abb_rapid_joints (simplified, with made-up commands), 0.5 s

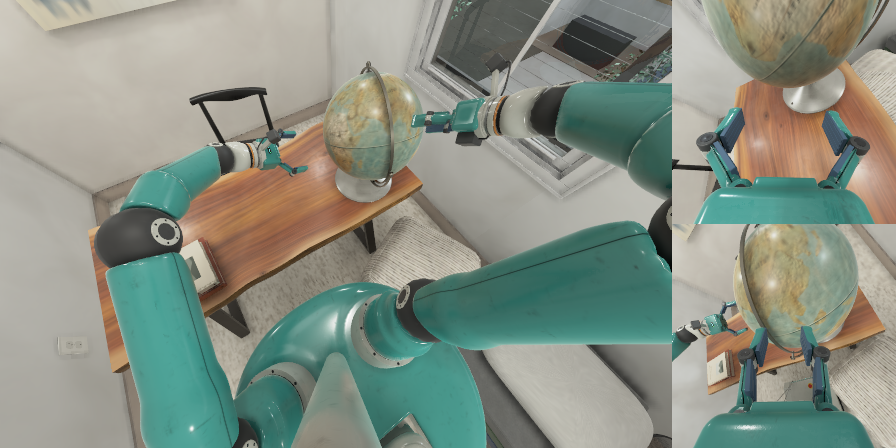R joints 55 -18 121 52 50 119, 370 -434 1139, 79 14 -60, -23 -83 -50, 43. L joints -20 64 66 61 50 41, 591 -205 986, 2 -91 -41, -89 17 -42, 96. Torso joints 541. Camera 114 -33 1497, 38 -24 -90, -53 -85 0
T_ROB_R: MoveAbsJ [54.7,-17.7,121.1,51.8,49.8,118.8], v10, fine, tool0;
T_ROB_R: g_MoveTo 43.1;
T_ROB_L: MoveAbsJ [-19.6,64.5,65.6,60.9,49.7,41.4], v10, fine, tool0;
T_ROB_L: g_MoveTo 96.0;
Set_torso [540.9];

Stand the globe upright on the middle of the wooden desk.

T_ROB_R: MoveAbsJ [66.2,7.0,100.0,63.2,67.9,133.0], v300, fine, tool0;
T_ROB_R: g_MoveTo 95.7;
T_ROB_L: MoveAbsJ [-20.4,65.8,66.4,65.0,49.9,42.9], v40, fine, tool0;
